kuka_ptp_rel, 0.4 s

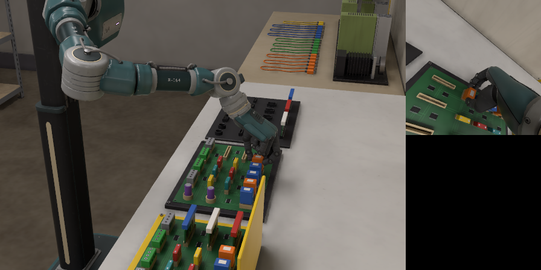R joints 68 57 -81 92 53 -53 48, 619 -258 58, -4 3 -100, 100 -4 -4, 22, tips 15 25 125, 25 62 126, 6 63 125, -10 43 56, -22 42 51. Torso joints 770. Base. Camera 791 -1431 697, -24 87 -44, 96 26 0

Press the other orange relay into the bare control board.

PTP_REL {A1 1.98, A2 0.49, A3 -0.13, A4 1.02, A5 1.43, A6 -1.63, A7 -0.37}
GRIP(27.0)
SET_thumb({thumb_x -1.8, thumb_y -22.3, thumb_z 5.7})
SET_index({index_x 2.4, index_y 13.5, index_z 3.4})
SET_middle({middle_x 0.5, middle_y 10.7, middle_z 3.3})
